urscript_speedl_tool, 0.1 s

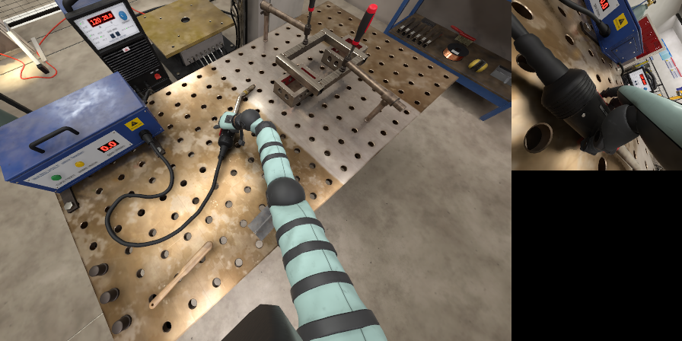R -117 694 483, 7 92 37, -96 -3 27, 71, tips 19 19 127, 28 126 114, 5 83 130, -14 87 125, -38 95 107. Camera 718, 0 93 36, 100 0 0

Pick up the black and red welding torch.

speedl(in_tool([-0.020, -0.001, -0.056, -0.04, -0.12, 0.01]), a=5)
rq_move(106)
set_thumb([0.000, 0.000, 0.000])
set_index([0.000, 0.000, 0.000])
set_middle([0.000, 0.000, 0.000])
set_ring([0.000, 0.000, 0.000])
set_little([0.000, 0.000, 0.000])
